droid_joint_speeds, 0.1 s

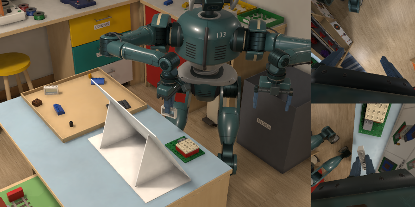R joints 102 31 -91 96 -78 94 -4, 460 -108 117, -1 1 -100, 94 -35 -1, 14. L joints 110 65 -96 115 -77 98 -129, 393 282 131, 0 0 -100, 0 100 0, 110. Torso joints 270. Base. Camera 1854 100 1079, -82 -15 -55, -18 98 0

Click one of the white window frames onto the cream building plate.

[-0.07, -0.68, -0.04, -1.17, -0.05, 0.01, 0.15, 1.00, 0.00, 0.00, 0.00, 0.00, 0.00, 0.00, 0.00, 0.00, 0.000, 0.000, 0.000, 0.00]
